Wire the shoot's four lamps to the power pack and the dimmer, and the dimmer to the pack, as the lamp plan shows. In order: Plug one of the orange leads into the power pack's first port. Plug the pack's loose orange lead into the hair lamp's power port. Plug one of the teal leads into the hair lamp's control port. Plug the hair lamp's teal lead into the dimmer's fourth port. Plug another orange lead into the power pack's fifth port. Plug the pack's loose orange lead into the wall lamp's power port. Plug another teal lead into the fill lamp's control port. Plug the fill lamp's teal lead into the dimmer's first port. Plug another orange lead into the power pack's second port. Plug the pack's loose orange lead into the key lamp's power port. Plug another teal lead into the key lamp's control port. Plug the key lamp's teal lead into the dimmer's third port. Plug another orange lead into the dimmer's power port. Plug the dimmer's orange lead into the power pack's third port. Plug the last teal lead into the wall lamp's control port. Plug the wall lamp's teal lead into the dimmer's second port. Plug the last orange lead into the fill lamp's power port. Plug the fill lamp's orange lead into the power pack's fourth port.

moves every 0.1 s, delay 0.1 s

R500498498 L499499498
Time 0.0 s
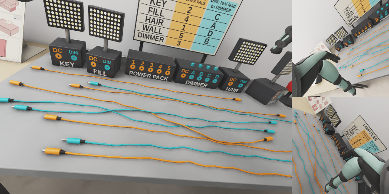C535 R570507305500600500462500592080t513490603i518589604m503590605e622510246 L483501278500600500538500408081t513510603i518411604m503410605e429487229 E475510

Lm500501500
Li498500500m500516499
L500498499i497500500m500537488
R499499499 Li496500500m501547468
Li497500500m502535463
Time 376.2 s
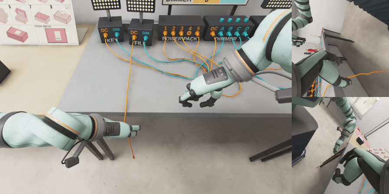C552 R531573298500600500400500501009t514524590i515555592m505536563e614557270 L482607296500587549400500500048t513490605i518431605m504428605e387565269 E500534

L499547499516500500500t500497500i500505500m500505500
L499542505513500500500t500497500m500505500
L499536509509500501500i500503499m500501499
L499526511505500501500t501484496i499511497m500506498
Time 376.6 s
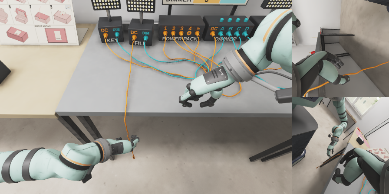C552 R531573298500600500400500501009t514524590i515555592m505536563e614557270 L482627297501574567400500501032t512483605i518440605m504438605e387585257 E500534

L499516511t500497500i500502500m500501500
L500511510t500503501i500497501
L500509509
L499504505
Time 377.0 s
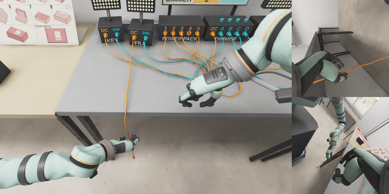C552 R531573298500600500400500501009t514524590i515555592m505536563e614557270 L482636302500571570400500501022t513477604i518443605m504441605e389590255 E500534

Lt500501500
L500499499
hold
hold
hold
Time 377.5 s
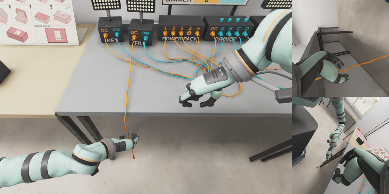C552 R531573298500600500400500501009t514524590i515555592m505536563e614557270 L482638304500571570400500501027t513481605i518441605m504441605e390590255 E500534

Lt500494500i500505500m500504500
L499498498501499499500
Lt500494500i500505500m500505500
L500498499500500500500t500495500i500505500m500505500
Lt500495500i500505500m500505500
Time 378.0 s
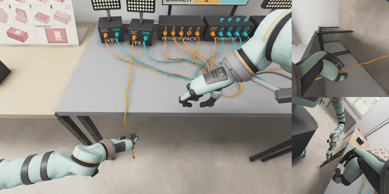C552 R531573298500600500400500501009t514524590i515555592m505536563e614557270 L482638304500571571400500500016t513475605i518446605m504445605e389591254 E500534

Lt500495500i500505500m500505500
Lt500495500i500505500m500505500
Lt500495500i500505500m500505500
Lt500495500i500506500m500505500
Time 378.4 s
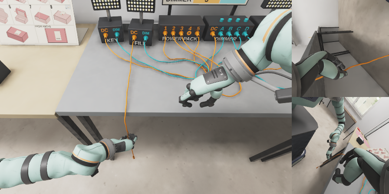C552 R531573298500600500400500501009t514524590i515555592m505536563e614557270 L482638304500571571400500500005t513469605i518452606m504451605e389591255 E500534

Lt500494500i500506500m500505500
Lt500493500i500507499m500505500
Lt500492499i500507498m500506500
Lm500507499
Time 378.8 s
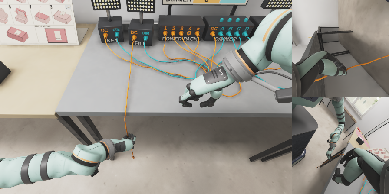C552 R531573298500600500400500501009t514524590i515555592m505536563e614557270 L482638304500571571400500500000t512466606i518457606m504455606e389591255 E500534

Lt501489497m500503498
Lt502483495i499507497m500505497
Lt503477492i498511495m501507496
Lt503477492i498512495m501508496
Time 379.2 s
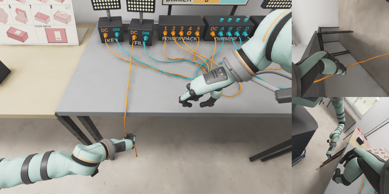C552 R531573298500600500400500501009t514524590i515555592m505536563e614557270 L482638304500571571400500500000t511464605i518460605m503456606e389590255 E500534

hold
hold
hold
hold
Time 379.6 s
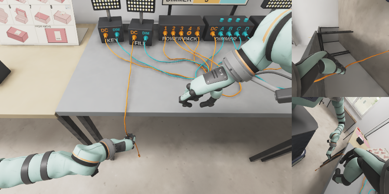C552 R531573298500600500400500501009t514524590i515555592m505536563e614557270 L482638304500571571400500500000t510462605i516460605m503457606e389590255 E500534

hold
hold
hold
hold
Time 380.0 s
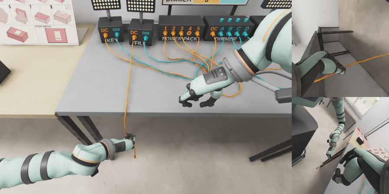C552 R531573298500600500400500501009t514524590i515555592m505536563e614557270 L482638304500571571400500500000t510462605i516460605m503457606e389590255 E500534

hold
hold
hold
hold
